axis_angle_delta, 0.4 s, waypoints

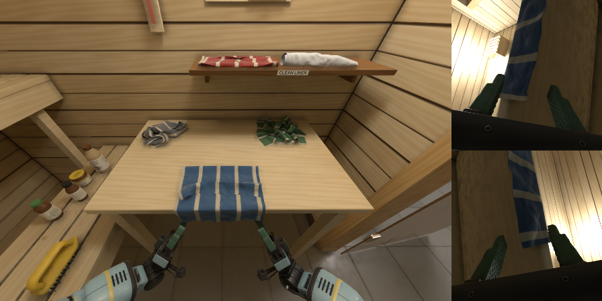R 426 -119 722, 55 54 64, -77 2 64, 60. L 433 145 724, 54 -55 64, 77 0 -64, 62. Base. Head 0 42. Camera 216 0 1263, 74 0 -67, 0 -100 0

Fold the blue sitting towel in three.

right position: 0.9 0.5 2.2; rotation: -0.68 0.70 -0.20 0.3; gripper: 4.7
left position: 0.7 -0.5 2.1; rotation: 0.22 0.97 0.12 0.2; gripper: 4.6
base: 0.0 0.0 0.0
head: -0.1 0.0
